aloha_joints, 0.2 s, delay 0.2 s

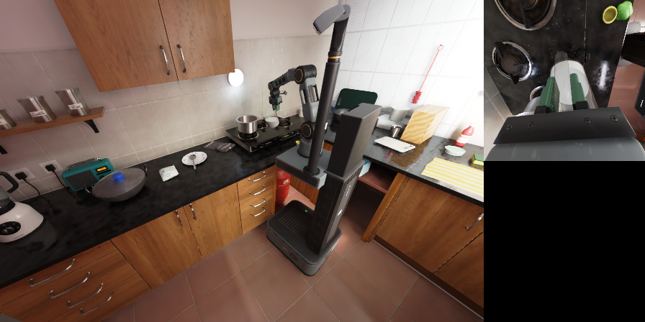R joints 16 19 95 -12 64 -100, 500 -163 1144, 0 -19 -98, -100 2 0, 22. Torso joints 581. Base. Camera -432 925 1583, 67 -50 -55, -63 -77 -7
[0.281, 0.326, 1.655, -0.207, 1.116, -1.745, 0.23, 0.581, 0.000, 0.000, 0.000]

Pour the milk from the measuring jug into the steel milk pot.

[0.220, 0.535, 1.234, -0.276, 1.331, -1.681, 0.00, 0.581, 0.000, 0.000, 0.000]
